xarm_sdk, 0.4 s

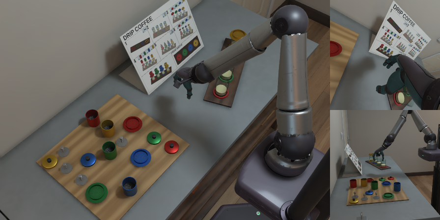R 548 -81 1010, 0 -1 -100, 94 -34 0, 66, tips 15 6 125, 24 88 125, 6 87 125, -10 41 65, -22 39 60. Base. Camera -35 720 2180, 39 -46 -80, -76 -65 0
arm.set_servo_cartesian([548.0, -80.7, 1009.9, 179.8, 0.5, 70.2])
arm.set_gripper_position(585)
arm.move_thumb(14.9, 6.3, 124.7)
arm.move_index(23.9, 87.7, 125.5)
arm.move_middle(5.9, 87.1, 125.5)
arm.move_ring(-10.1, 40.7, 65.5)
arm.move_little(-21.7, 39.2, 59.6)
base.move(0.0, 0.0, 0.0)

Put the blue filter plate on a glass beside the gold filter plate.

arm.set_servo_cartesian([538.1, 40.5, 1001.9, 180.0, 0.1, 81.3])
arm.set_gripper_position(586)
arm.move_thumb(15.1, 6.4, 124.7)
arm.move_index(23.8, 88.5, 125.4)
arm.move_middle(5.9, 86.9, 125.5)
arm.move_ring(-10.1, 40.7, 65.3)
arm.move_little(-21.5, 39.2, 59.7)
base.move(-0.1, -0.1, 0.0)
